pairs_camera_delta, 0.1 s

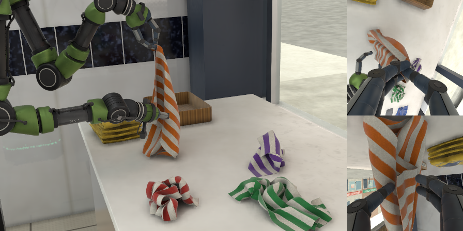R -67 6 1564, 21 12 97, -98 -1 21, 36, tips 0 -27 146, 12 26 147, -12 27 147. L -70 -250 1562, 46 80 40, 81 -56 19, 0, tips 0 2 144, 12 1 146, -12 -3 148. Base. Camera 644, -5 -95 -30

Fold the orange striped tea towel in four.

R: position x=+0 y=+0 z=+0 grip=-9 thumb thumb_x=+0 thumb_y=+5 thumb_z=+0 index index_x=+0 index_y=-5 index_z=+0 middle middle_x=+0 middle_y=-5 middle_z=+0 | L: position x=+0 y=+0 z=+0 thumb thumb_x=+0 thumb_y=-22 thumb_z=-14 index index_x=+0 index_y=+17 index_z=-10 middle middle_x=+0 middle_y=+22 middle_z=-12 | base forward=+0 left=+0 turn_left=+0.0
